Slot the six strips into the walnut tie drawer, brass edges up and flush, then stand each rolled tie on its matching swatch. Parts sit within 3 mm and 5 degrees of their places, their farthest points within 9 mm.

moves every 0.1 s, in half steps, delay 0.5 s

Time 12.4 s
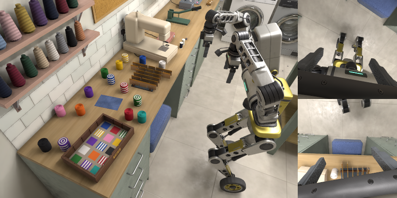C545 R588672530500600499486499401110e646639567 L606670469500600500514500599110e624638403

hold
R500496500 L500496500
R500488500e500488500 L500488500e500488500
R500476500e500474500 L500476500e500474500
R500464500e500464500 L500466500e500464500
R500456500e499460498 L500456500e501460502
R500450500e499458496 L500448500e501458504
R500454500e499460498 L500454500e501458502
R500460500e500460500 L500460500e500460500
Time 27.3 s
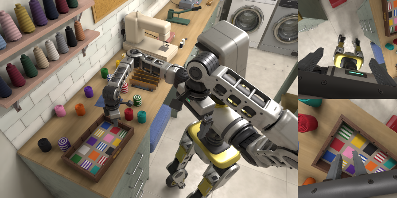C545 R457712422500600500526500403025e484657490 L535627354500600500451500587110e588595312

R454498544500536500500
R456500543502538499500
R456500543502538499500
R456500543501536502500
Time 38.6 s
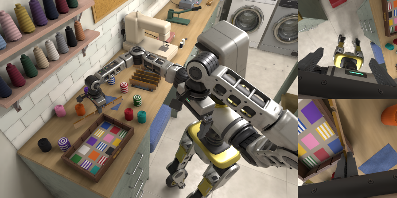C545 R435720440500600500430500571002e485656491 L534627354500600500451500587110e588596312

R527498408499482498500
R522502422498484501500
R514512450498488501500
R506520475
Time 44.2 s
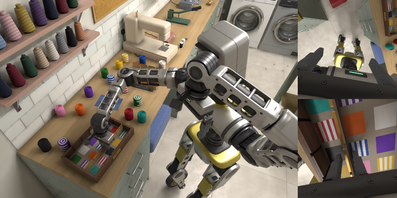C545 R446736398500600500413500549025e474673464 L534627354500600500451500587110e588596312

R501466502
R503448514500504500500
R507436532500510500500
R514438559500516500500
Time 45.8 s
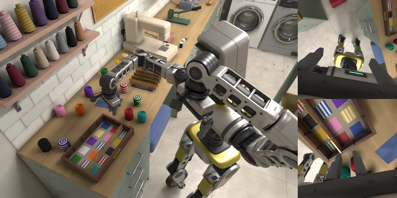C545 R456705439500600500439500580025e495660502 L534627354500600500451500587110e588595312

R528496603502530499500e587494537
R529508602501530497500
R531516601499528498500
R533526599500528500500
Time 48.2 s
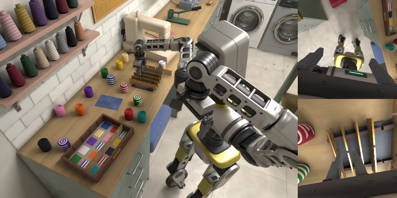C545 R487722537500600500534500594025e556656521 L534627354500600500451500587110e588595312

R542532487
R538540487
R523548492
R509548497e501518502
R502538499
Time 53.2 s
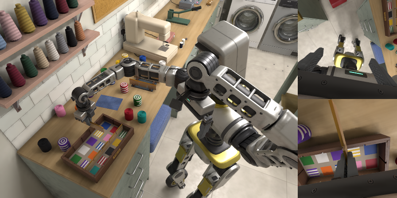C545 R423720418500600500546500589003e474661469 L534627354500600500451500587110e588596312

R510502420500502500500
R507512449
R503520473
R499514492
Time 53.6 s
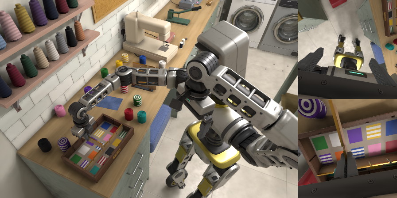C545 R427720392500600500548500588003e471662452 L534627354500600500451500587110e588596312

R499504498
R500500500
hold
hold
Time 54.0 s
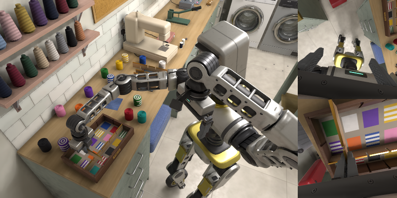C545 R428723382500600500549500587003e471664440 L535627354500600500451500587110e588596312

R500504500
R499510498
R499512498499500498500
R499510498
R499510498
R500512500
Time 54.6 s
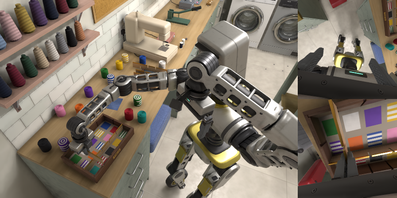C545 R428723382500600500549500587003e471664440 L534627354500600500451500587110e588596312

R500512500
R500512500
R500512500
R500514500
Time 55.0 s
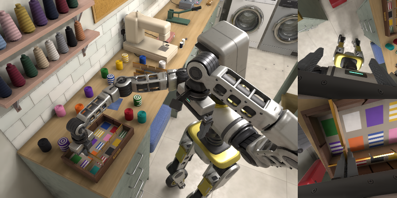C545 R428726382501600499549500587003e471665439 L534627354500600500451500587110e588596312

R500514500
R500512500
R500512500
R500514500
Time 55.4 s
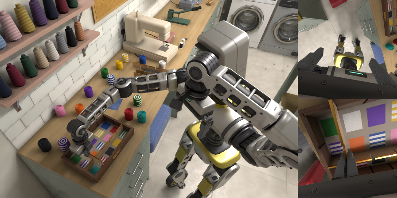C545 R428728382501600499549500587003e471666438 L535627354500600500451500587110e588596312

R500514500
R500512500
R500512500
R500512500
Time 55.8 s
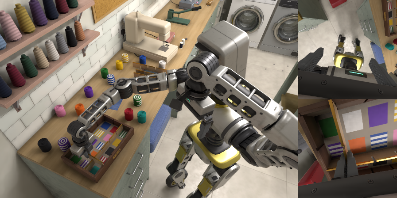C545 R428731382501600499549500587003e471667438 L535627354500600500451500587110e588596312

R500512500
R500512500
R500514500
R500514500
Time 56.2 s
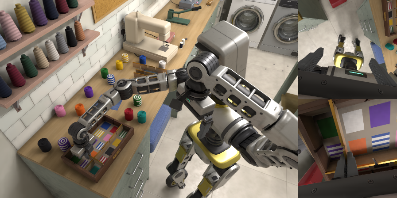C545 R428733382501600499549500587003e472669438 L535627354500600500451500587110e588596312

R500514500
R500512500
hold
hold
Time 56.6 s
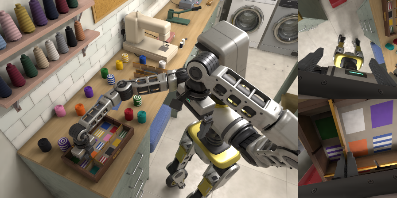C545 R428736382501600500549500587003e472670437 L535627354500600500451500587110e588596312

hold
R500506500500500500523
R500502500
R500500500
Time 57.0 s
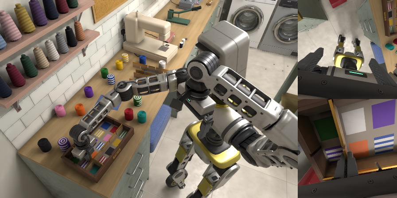C545 R428737382501600499549500587003e472670437 L535627354500600500451500587110e588596312

hold
hold
hold
hold
hold
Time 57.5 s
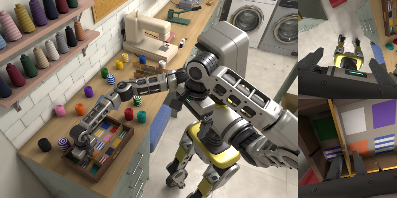C545 R428737382501600500549500587026e472670438 L534627354500600500451500587110e588596312

R500482500
R500464500
R504444499497504497500e496468512
R508430506492508496500
R521430529489514493500
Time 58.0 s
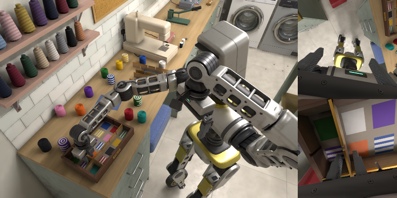C545 R428737382501600500549500587026e472670438 L534627354500600500451500587110e588596312

R535442558488516491500
R542462583494512494500
R545480597499508496500
R544492601503504497500
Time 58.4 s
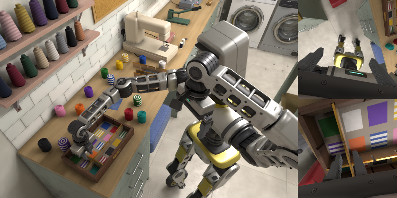C545 R429723383502600495552503585026e471664441 L534627354500600500451500587110e588595312

R543498604506500498500
R541504604508498499500
R541506606510498499500
R543506606510498499500
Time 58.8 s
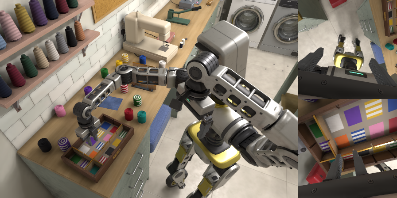C545 R438716401505599491560504580026e472661464 L534627354500600500451500587110e588596312

R543504604509498501500
R543504604509498501500
R541504604510498499500
R541504604510498499500
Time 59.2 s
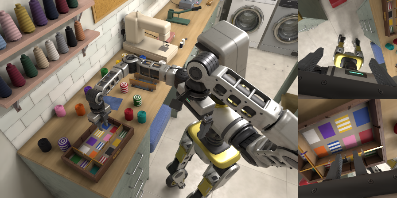C545 R448716423506600497559499581026e480661484 L534627354500600500451500587110e588596312

R541504604508498499500
R543504604508498499500
R543504604508500499500
R540502602508500499500e585498544
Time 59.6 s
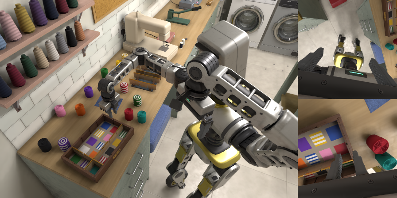C545 R456717443505600503558495581026e494660501 L535627354500600500451500587110e588596312

R540502602509498501500e587500537
R542504602509498501500e588498528
R543504604508498499500e588494522
R541504604510498499500
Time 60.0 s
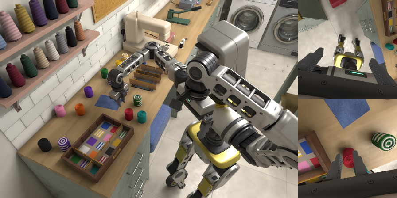C545 R466718469505599510557489581026e512658514 L534627354500600500451500587110e588596312

R540502602511498500500
R540502602509498501500
R541502604506498500500e576492499
R539502605504496499500e566500496
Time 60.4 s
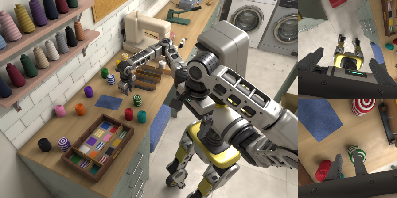C545 R476719492504599516556484582026e532658520 L535627354500600500451500587110e588595312

R534502603500494500500
R530502604496490499500
R528502603491488499500
R521500603485484501500e522512496
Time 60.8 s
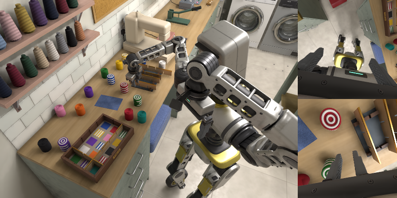C545 R485720515504598521554480582026e549655521 L535627354500600500451500587110e588596312

R518500600481480500500e502516499
R510500583479480501500e486512503
R504498564482482502500e477516506
R501508540488488502500e479512505
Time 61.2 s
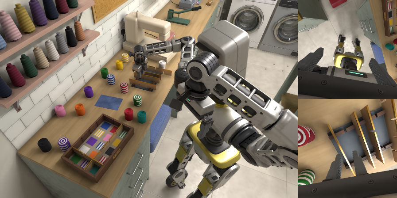C545 R491720537503599517548484586026e560655520 L535627354500600500451500587110e588595312

R501520521494494500500
R499514509
R499504503500498500500
R500500500
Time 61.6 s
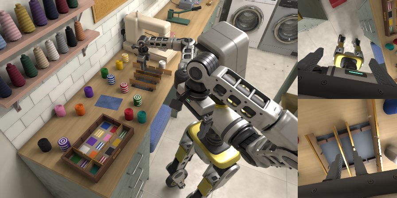C545 R493720554500600502536498593026e558658520 L534627354500600500451500587110e588596312

R500500500500500500500
R502502499
R511508494
R524516490
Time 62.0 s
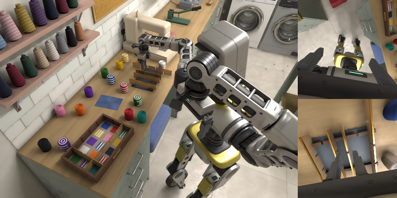C545 R493722556500600500534500594026e556660521 L534627354500600500451500587110e588596312

R538528487
R543538485
R532546489
R514550493e509526497
R505544496
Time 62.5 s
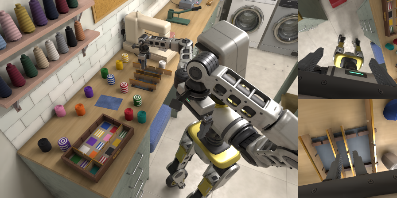C545 R496724555500600500534500594026e559660520 L534627354500600500451500587110e588595312

R502532499
R501516502
hold
hold
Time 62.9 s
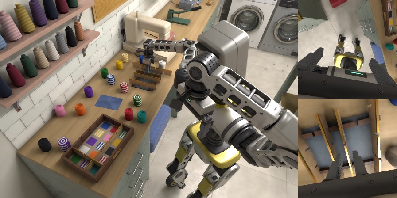C545 R502734552500600500534500594026e564663519 L535627354500600500451500587110e588596312

hold
R500498500500500500474
hold
hold
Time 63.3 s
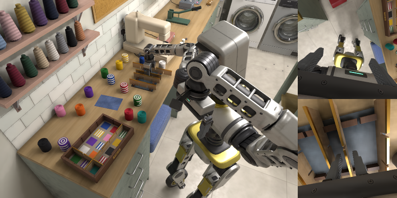C545 R503738552500600500534500594026e564665519 L535627354500600500451500587110e588596312

hold
hold
hold
R500484500
R499466498
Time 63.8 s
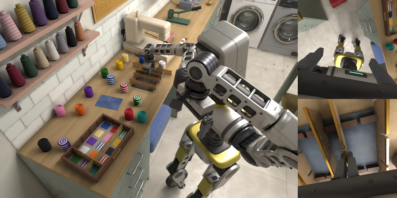C545 R503738552500600500534500594003e564665519 L534627354500600500451500587110e588596312

R500446494
R495436487
R482450455500502500500e506480500
R468472422e502492499
R463488407500504500500e495500504
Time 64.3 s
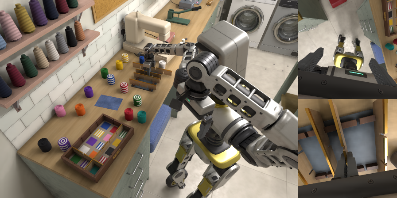C545 R503733552500600500534500594003e564663519 L534627354500600500451500587110e588596312

R461496401
R460498399500504500500
R460498399
R461498401498504501500e458504508
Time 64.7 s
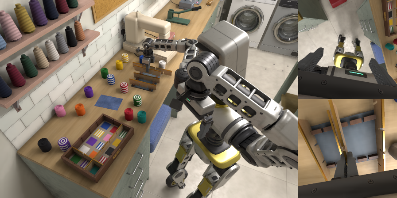C545 R499724543500600500535500594003e566659518 L535627354500600500451500587110e588595312

R459498402498504501500e450510509
R459498402498504501500e443506507
R461498401500504500500e434502506
R460496399500504500500e425502503
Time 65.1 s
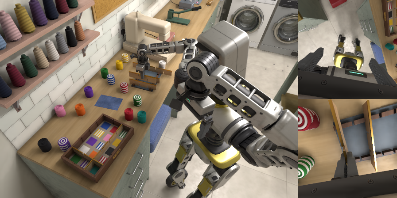C545 R489723518500600501538499593003e561658520 L534627354500600500451500587110e588596312

R460496399500504500500e419504499
R459498402498504501500
R459498402498504501500
R460496399500504500500
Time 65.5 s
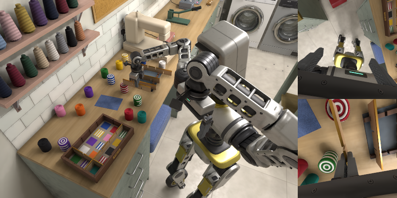C545 R481723499500600500540500592003e549659521 L534627354500600500451500587110e588596312

R460496399500504500500
R461498401
R461498401498504501500
R461496401
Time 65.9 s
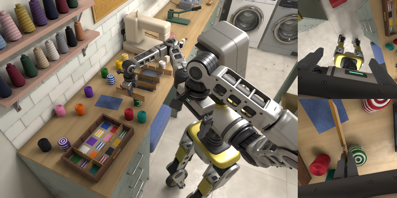C545 R471722475500600500543500590003e530659520 L534627354500600500451500587110e588596312

R459496402500504500500
R459498402501504502500e414498430
R462498403499504503500e424496427
R465496413e439496430
